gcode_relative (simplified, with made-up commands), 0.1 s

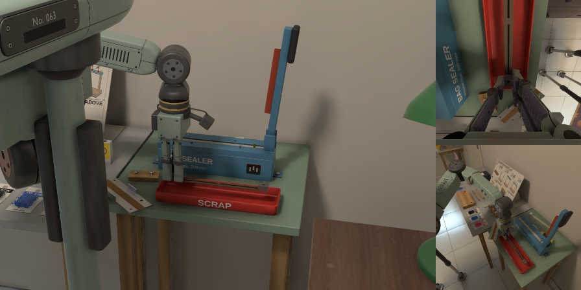R 605 -67 60, 0 0 -100, -99 -12 0, 14. Base. Camera -449 -498 642, 87 27 -41, 31 -95 3

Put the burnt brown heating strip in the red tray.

G91 G1 X0.0 Y0.0 Z-3.0 A0.0 B0.0 C0.0 S0.5
